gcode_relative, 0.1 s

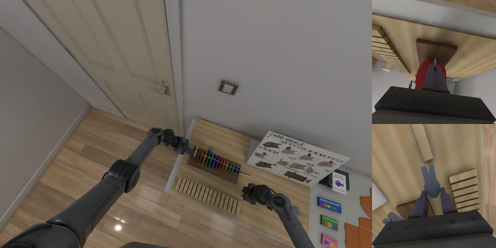R 227 -342 90, 0 0 -100, -93 37 0, 32. L 421 6 112, -16 -62 -77, 97 -25 0, 4. Base. Camera 218 8 1040, 39 5 -92, 13 -99 0

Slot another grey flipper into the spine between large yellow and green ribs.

T1 G91 G1 X4.5 Y24.0 Z0.9 A0.0 B0.0 C5.8 S0.8
T2 G91 G1 X0.0 Y0.0 Z0.0 A0.0 B0.0 C0.0 S0.0
